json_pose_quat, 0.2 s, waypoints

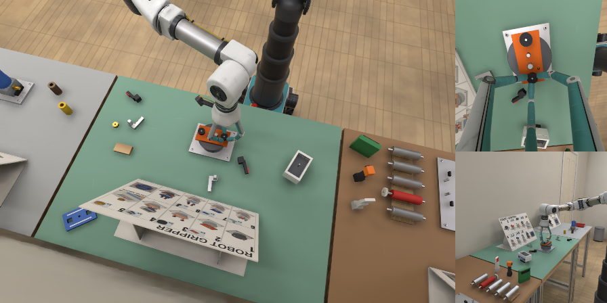R 548 -89 74, 0 0 -100, -80 60 0, 17, tips 0 -15 199, 18 10 199, -9 5 199. Base. Camera 924 12 875, -38 -9 -92, -29 96 2
{"arm": {"position": [0.548, -0.089, 0.074], "rotation": [0.000, -0.447, 0.894, 0.001], "gripper": 0.017, "thumb": [0.000, -0.015, 0.199], "index": [0.018, 0.010, 0.199], "middle": [-0.009, 0.005, 0.199]}, "base": [0.000, 0.000, 0.000]}

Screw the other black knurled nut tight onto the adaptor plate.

{"arm": {"position": [0.547, -0.091, 0.074], "rotation": [0.000, -0.268, 0.963, 0.001], "gripper": 0.002, "thumb": [0.000, 0.007, 0.191], "index": [-0.008, -0.004, 0.188], "middle": [0.016, -0.011, 0.186]}}
